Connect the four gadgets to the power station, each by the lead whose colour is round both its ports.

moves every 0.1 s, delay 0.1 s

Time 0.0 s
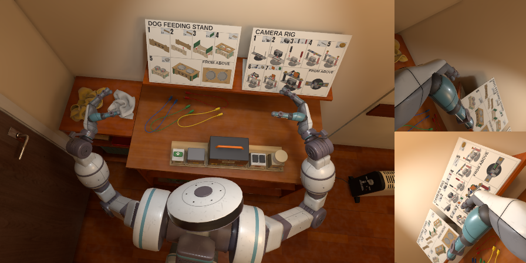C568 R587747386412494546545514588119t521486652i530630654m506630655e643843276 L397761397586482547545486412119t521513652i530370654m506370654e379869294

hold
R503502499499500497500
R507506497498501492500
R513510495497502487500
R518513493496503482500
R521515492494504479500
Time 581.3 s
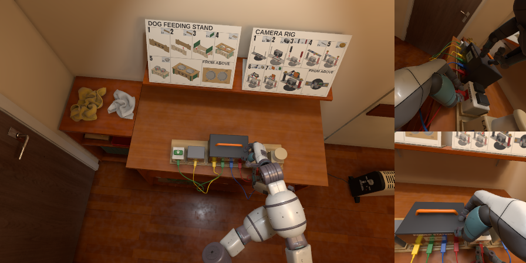C568 R558817349460591514538502593012t521536653i523582655m509554593e596783205 L579844335495539592599487511000t515452652i528428656m509444578e518833226

R501475500i498505500 L498496465500504500500e478531495
R501464498499501500500i500494499 L496491461500510500500e471544490
R505462494496502503500i501491499 L494486467501515500500e466545489
R508469488491503506500 L494485480502519501500e465539491
R516483484488505509500 L495485490502521501500
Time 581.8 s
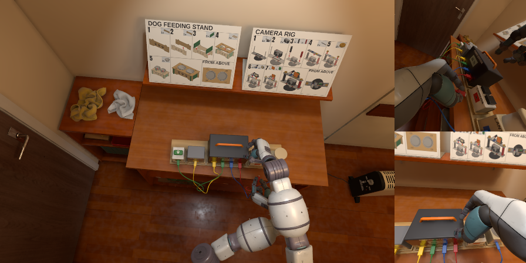C568 R559802347458590511539507592015t521534653i523584655m509554593e592775205 L578841318510539592599487495000t514452652i529428656m509444578e505849224

R518495482487506510500e505488497 L496485494502522501500
R519503480486507511500i500499500 L497484493503522501500
R519503479486507511500 L497485493503523500500
R518504479486507512500 L497485493502523500500
R518505479486507512500 L496485494502523500500e455503505
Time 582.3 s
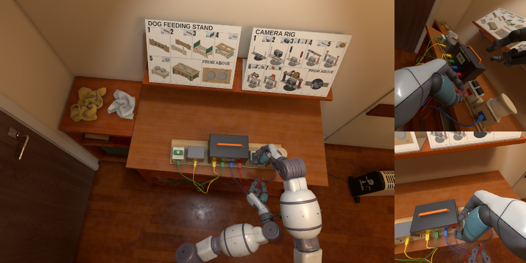C568 R567800337442582498546535582014t521534653i523582655m509554593e595771204 L578833315543537582590489458000t514452652i529428656m509444578e485858225

R519506479486507512500 L497484494502523500500e455499505
R519505479487508512500 L497485494502523500500e455498504
R518505479487508512500 L498485494502523500500e457496503
R519505478487508513500 L498485495502523500500e458494503
R518505478487508513500 L498484496502523499500e459491503
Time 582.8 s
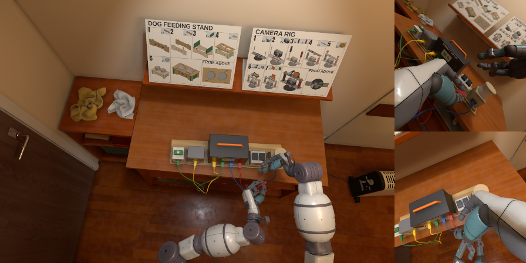C568 R576801326425566490546561565014t521534653i523582655m509554593e604774201 L579825311571535561567491426000t514452652i529428656m509444578e464858227

R519506478487509513500 L497484496502523499500e459489503
R518506478488509513500 L498484495501524499500e461486504
R518505478488509513500 L498485495501524499500e463483504
R518506477488508513500 L499484496501523499500e465479505
R517505477488508514500 L499484497502523499500e467476506
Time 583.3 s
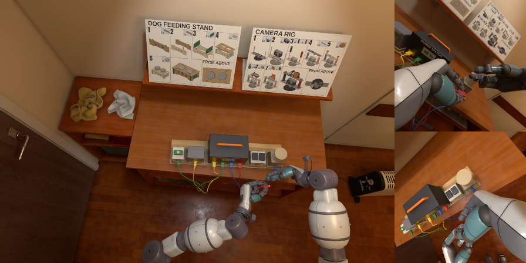C568 R584803315411545492538582543014t521534653i523582655m509554593e619781195 L579818307590533529533493406000t514452652i529428656m509444578e445852229

R518506477488509514500 L499484497501523499500e470473507
R518506477488510514500 L499485497501523498500e472470508
R517506478489509513500 L500484496501523498500e476467509
R516506478490509513500 L500486497501523499500e481466509
R514505481491508511500 L500486498501521499500
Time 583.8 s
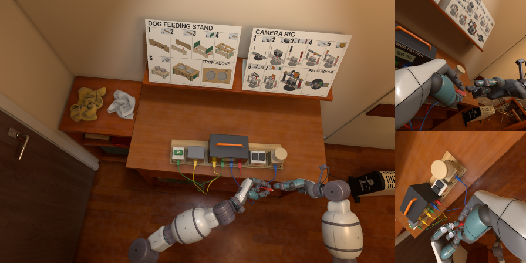C568 R592804304403523501523595521014t521534653i523582655m509554593e635791185 L579810303595531494495495400000t514452652i529428656m509444578e431838233

R512504484492506509500 L499488499500517499500
R507502490495504506500 L499492500500511499500
R503502496 L499496501500505499500
hold
hold
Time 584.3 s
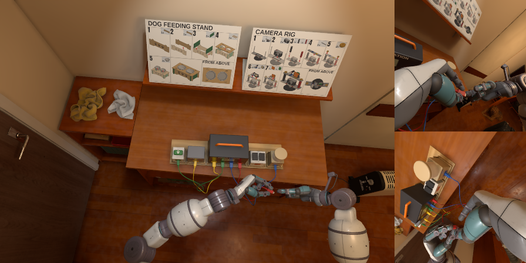C568 R596805299401512508513599510014t521534653i523582655m509554593e643798178 L579806302592530474475495403000t514452652i529428656m509444578e428829236

hold
hold
hold
L500499499
hold
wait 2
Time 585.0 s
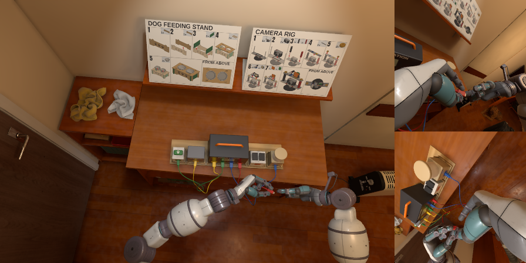C568 R596805299401512508513599510014t521534653i523582655m509554593e643798178 L579806302592530474475495403000t514452652i529428656m509444578e428829236

R497500500502500499500
R493501499504500498500
R489502498506499497500
R486503497508499496500
R486503498508499496500
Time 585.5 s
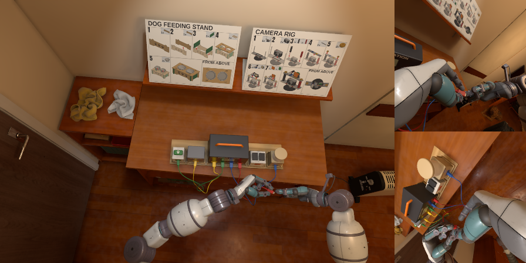C568 R592806298401515508516597517014t521534653i523582655m509554593e644799177 L579806301592530474475495403000t514452652i529428656m509444578e428829236

R489502498507500497500e508503492
R492501499506500498500
R494501499504500499500
R495501499503500499500
R496501499503500500500
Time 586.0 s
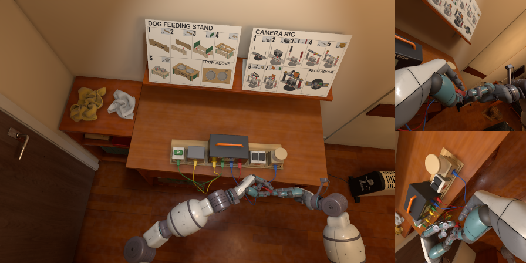C568 R588807297402518509520594527014t521534653i523582655m509554593e647801174 L579805301592530474475495403000t514452652i529428656m509444578e428829236

hold
hold
hold
hold
R499501502t500501500i500499500
R498501503t500505500i500496500
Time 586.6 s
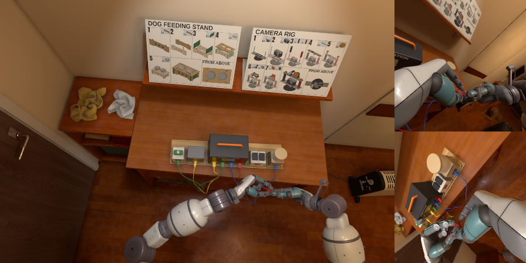C568 R587807297402518510520594529014t521534653i523582655m509554593e648802173 L579806302592530474475495403000t514452652i529428656m509444578e428829236

hold
Rt500505500i500495500
R500500500t500504500i500495500
Rt500504500i500495500
Rt500504500i501495500
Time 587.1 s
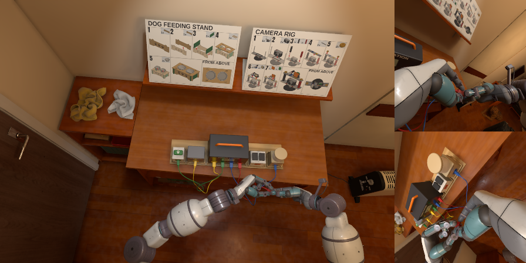C568 R586807298402518510520594529004t521541653i524575655m509554593e647802174 L579806301592530474475495403000t514452652i529428656m509444578e428829236

Rt500504500i501495500
Rt500502500i501495500
Rt500503499i500496499
Rt501510496i501490496m500500497
Rt502517494i503484493m500499496
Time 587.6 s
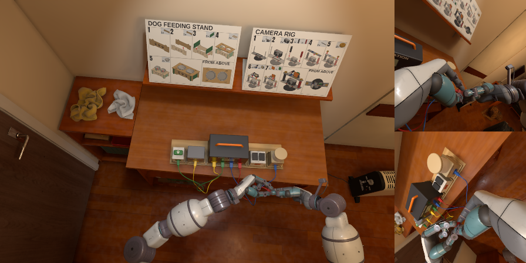C568 R586807298402518510520594529000t521543654i524571656m509554593e647802174 L579806302592530474475495403000t514452652i529428656m509444578e428829236

Rt502518494i503483493m500499496
Rm500500496
Rm500500496
Rm500500496 Lt509482494i500523491m500501502
Rm500500496 Lt508494498i498512495m500501506
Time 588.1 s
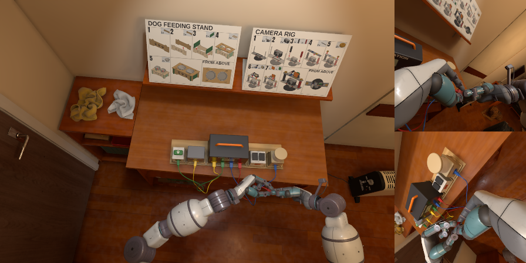C568 R586808298402518510520594529000t521545653i524570654m509554587e647802174 L579806302592530474475495403000t514452652i529428656m509444578e428829236

Lt508508501i497497498m500501510
Rm500500496 Lt507512501i496490499m500499509
Lt507512501i497489500m500500508
Lt504510501i497491500m500501506
Rm500501498 Li498498500m500501505
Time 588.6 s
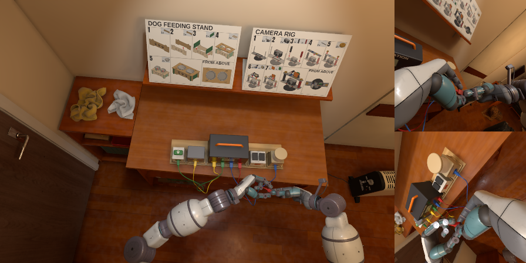C568 R586807298402518509520594529000t521545653i524570654m509554581e647802174 L579806302592530474475495403011t521463653i525420655m509445590e428829236

Lt500500501i499501500
Lt499497500
hold
hold
hold
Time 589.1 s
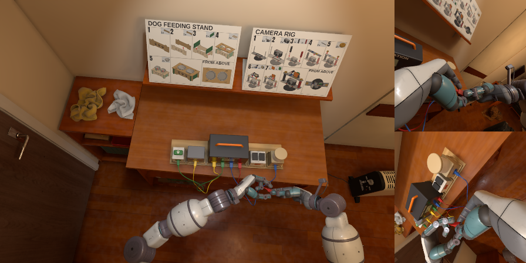C568 R586807298402518510520594529000t521545653i524570654m509555579e647802174 L579806302592530474475495403013t522466653i523418655m509446594e428829236

L499500500501501498500m499500500
L497501501503502495500m499500499
L495503503506503491500
L493505504508505487500
L492505505509506485500
L491504507509506484500
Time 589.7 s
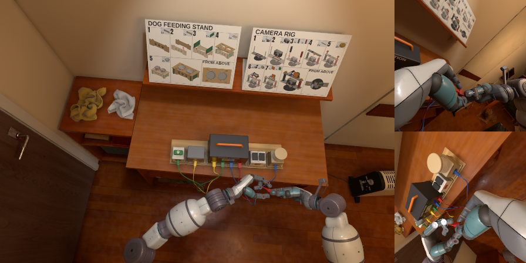C568 R586807298402518510520594529000t521545653i524570654m509555579e647802174 L577806302594522472470505405013t522465653i523419655m508446593e427834234

L492504507508506484500m501500499
L493504505506505486500
L496503503504504490500
hold
hold
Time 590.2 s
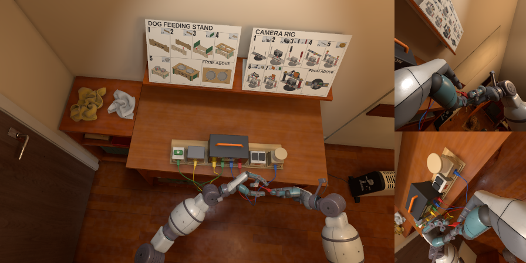C568 R586808298402518510520594529000t521545653i524570654m509555579e647802174 L574807305593504465465525410013t522465653i523419655m509446593e438855226

hold
L500500500
Lt499498500i500501500
L502501501502503499500t499495500i500504500
L504502502503507498500
L505503503503509497500t500496500i501505500
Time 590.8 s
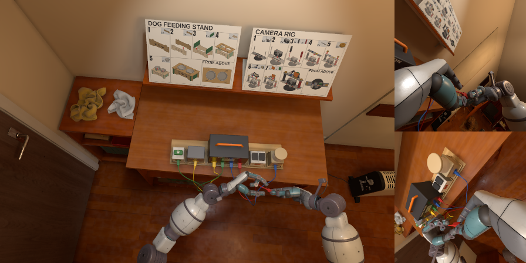C568 R586807298402518509520594529000t521545653i524570654m509555579e647802174 L574807304593503463464526410010t521463653i523420655m509446593e440856225

L505502503503509497500i500502499
Lt501494499i501505499m500500498
L501500500501502499500t500501500i500499500m500500501
Lt500498499i500501500m499500500
Lt500501501i500498501m500500501
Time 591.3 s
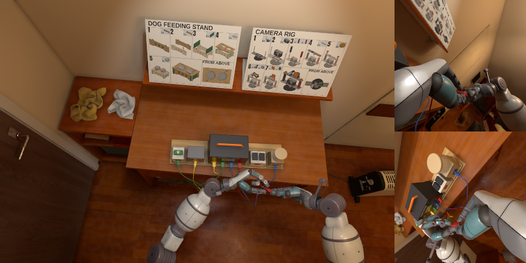C568 R586807298402518510520594529000t521545653i524570654m509555579e647802174 L575808305588501453455531416002t522458653i524425654m509446592e450859226

L501500500t500499500i500499500
Lt500496499i500503499m500500499e498498502
Lt500499500i499500500m500500501
Lt500497500i500502500m500500499
Lt501495499i501505499m500500497
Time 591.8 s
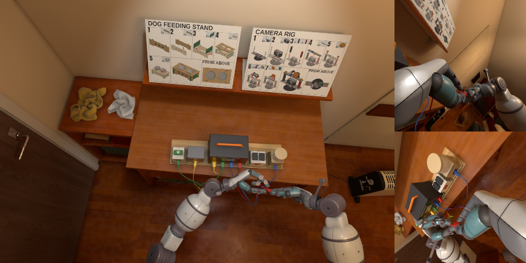C568 R586808298402518510520594529000t521545653i524570654m509555579e647802174 L576808305588501453455531416000t522456653i524425654m509446592e450858226

Rt504517494m500501499 L500500500t500503500i500500501m500500501
hold
Lt499505501
Li500499500
hold
Lt500497500i500505500
L502500500t500494500
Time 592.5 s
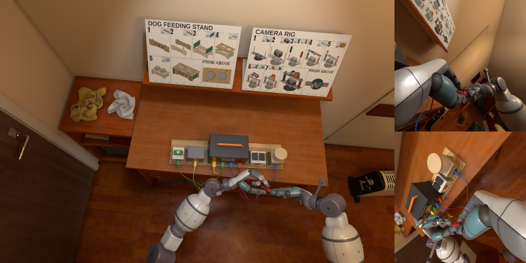C568 R586807298402518510520594529000t522545652i524571654m509556578e647802174 L576808305588501453455531416003t521459653i524425655m509446593e449858226

Li501506500
L502500500t500495500i501507500
Lt500499499i500503499
Lt500492498i501509497m500500498
Lt501491497i502510497m500500496
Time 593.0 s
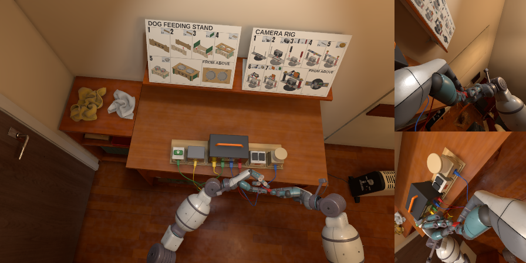C568 R586807298402518510520594529000t522545652i524571654m509556578e647802173 L576808305588501453455531416000t521455654i524431656m509446593e450858226

Lt501490497i502511497
Lt501490497m500500496
Lt501489497i502512496m500500496
Lt501488496i502513495m500500496
hold
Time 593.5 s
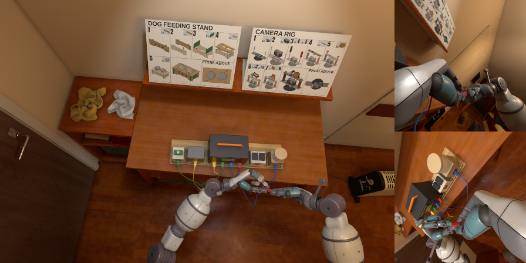C568 R586807298402518510520594529000t522545652i524571654m509556578e647802173 L576808305588501453455531416000t521453653i525432656m509446587e450858226

Lt501486496i502515495m500499497
hold
Lt502485495i503517494m500499498
Lt502483494i503518493m500500498
hold
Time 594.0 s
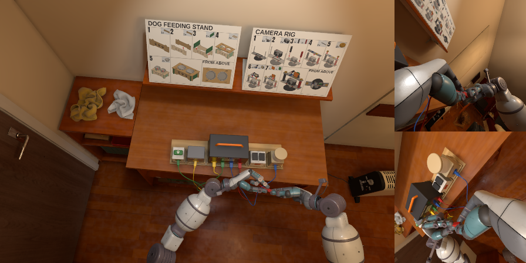C568 R586807298402518510520594529000t522545652i524571654m509556578e647802173 L576808305588501453455531416000t521453653i525432656m509445582e450858226

Rt502509497i502490497 Lt502482494i504520493m500500498
Rt500501500i500499500 Lt502481493i504521492
Rt500499500i500501500
Lm500500498
Rt501500500i500501500
Rt501500500i500501500
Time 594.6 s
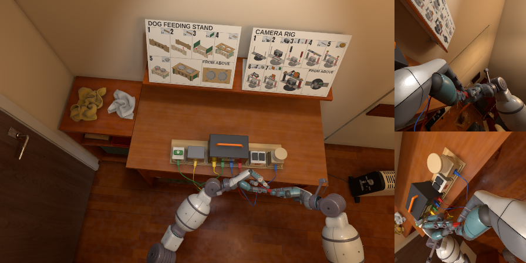C568 R586807298402518510520594529001t520543653i524572655m509556578e647802174 L576808305588501453455531416000t522453653i527433656m509445580e450858226

Rt501496500i499504500
Rt501493500i499507500m500499506
Rt501492500m500499505
Rt500496500m500499509
Rt500499500m500500506
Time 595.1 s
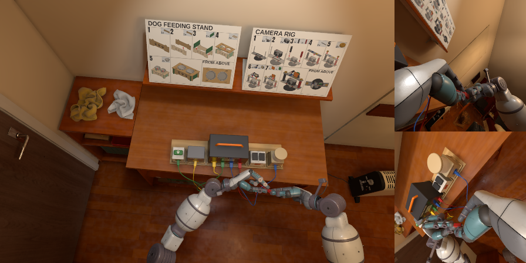C568 R586807298402518510520594529010t522536653i523579655m509555583e647802174 L576808305588501453455531416000t521452653i527433656m509445579e450858226

Ri500501500m500501505
Rm500500503
Rm500500503
hold
Rm500500502
Rm500500502
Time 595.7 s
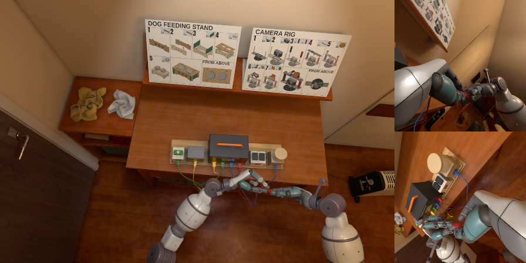C568 R586807298402518510520594529012t522535653i523581655m509555592e647802174 L576808305588501453455531416000t521452653i527433656m509445579e450858226

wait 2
R507499500t500502500i500498500
R515497500i500497500
R521495501502498498500t500505499i500494498m500500497
R520495505503497496500t500501500i500499500m499500500 L500501500
R508496512506495494500t500501500i500498500 L499503500500495499500
